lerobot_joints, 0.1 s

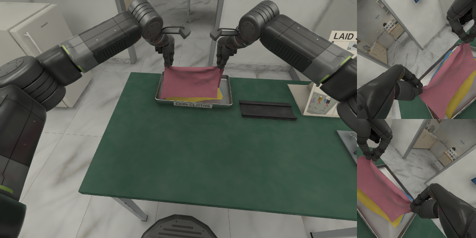R joints 89 25 -76 71 64 -66 29, 658 -99 151, 3 0 -100, 95 31 3, 0, tips 16 42 125, 23 47 124, 6 50 127, -10 43 56, -22 42 51. L joints 88 25 -75 74 58 -70 39, 654 105 152, 4 0 -100, -98 18 -4, 0, tips 17 -39 125, 24 -51 126, 6 -46 124, -10 -43 56, -22 -42 51. Torso joints 282. Base. Head 6 49. Camera 96 8 515, 62 6 -78, 10 -100 -1
{"right_j1.pos": 88.8, "right_j2.pos": 24.7, "right_j3.pos": -76.2, "right_j4.pos": 70.7, "right_j5.pos": 63.9, "right_j6.pos": -65.9, "right_j7.pos": 28.8, "right_grip.pos": 0, "right_thumb_x.pos": 15.6, "right_thumb_y.pos": 41.9, "right_thumb_z.pos": 125.1, "right_index_x.pos": 23.4, "right_index_y.pos": 46.6, "right_index_z.pos": 124.4, "right_middle_x.pos": 6.2, "right_middle_y.pos": 50.4, "right_middle_z.pos": 126.9, "right_ring_x.pos": -10.5, "right_ring_y.pos": 43.4, "right_ring_z.pos": 55.5, "right_little_x.pos": -22.1, "right_little_y.pos": 42.0, "right_little_z.pos": 50.6, "left_j1.pos": 88.0, "left_j2.pos": 25.1, "left_j3.pos": -75.2, "left_j4.pos": 73.9, "left_j5.pos": 57.8, "left_j6.pos": -70.0, "left_j7.pos": 38.8, "left_grip.pos": 0, "left_thumb_x.pos": 17.2, "left_thumb_y.pos": -39.3, "left_thumb_z.pos": 125.3, "left_index_x.pos": 24.4, "left_index_y.pos": -51.3, "left_index_z.pos": 126.0, "left_middle_x.pos": 5.6, "left_middle_y.pos": -45.7, "left_middle_z.pos": 124.3, "left_ring_x.pos": -10.0, "left_ring_y.pos": -42.9, "left_ring_z.pos": 55.8, "left_little_x.pos": -21.9, "left_little_y.pos": -41.8, "left_little_z.pos": 50.8, "t1.pos": 281.5, "forward.pos": 0.0, "left.pos": 0.0, "turn_left.pos": 0.0, "pan.pos": 5.6, "tilt.pos": 48.7}

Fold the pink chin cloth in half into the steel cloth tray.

{"right_j1.pos": 90.7, "right_j2.pos": 26.4, "right_j3.pos": -76.9, "right_j4.pos": 74.8, "right_j5.pos": 65.0, "right_j6.pos": -68.0, "right_j7.pos": 31.1, "right_grip.pos": 0, "right_thumb_x.pos": 19.6, "right_thumb_y.pos": 79.2, "right_thumb_z.pos": 105.1, "right_index_x.pos": 17.4, "right_index_y.pos": 30.7, "right_index_z.pos": 116.5, "right_middle_x.pos": 3.5, "right_middle_y.pos": 30.1, "right_middle_z.pos": 114.3, "right_ring_x.pos": -10.7, "right_ring_y.pos": 43.7, "right_ring_z.pos": 55.4, "right_little_x.pos": -21.4, "right_little_y.pos": 41.1, "right_little_z.pos": 51.3, "left_j1.pos": 89.4, "left_j2.pos": 26.4, "left_j3.pos": -74.9, "left_j4.pos": 77.4, "left_j5.pos": 58.8, "left_j6.pos": -72.5, "left_j7.pos": 40.2, "left_grip.pos": 0, "left_thumb_x.pos": 20.2, "left_thumb_y.pos": -77.7, "left_thumb_z.pos": 105.0, "left_index_x.pos": 18.0, "left_index_y.pos": -31.0, "left_index_z.pos": 116.4, "left_middle_x.pos": 4.3, "left_middle_y.pos": -32.2, "left_middle_z.pos": 115.3, "left_ring_x.pos": -9.9, "left_ring_y.pos": -42.5, "left_ring_z.pos": 55.8, "left_little_x.pos": -21.5, "left_little_y.pos": -41.7, "left_little_z.pos": 51.0, "t1.pos": 281.8, "forward.pos": 0.1, "left.pos": 0.0, "turn_left.pos": 0.0, "pan.pos": 5.8, "tilt.pos": 48.6}
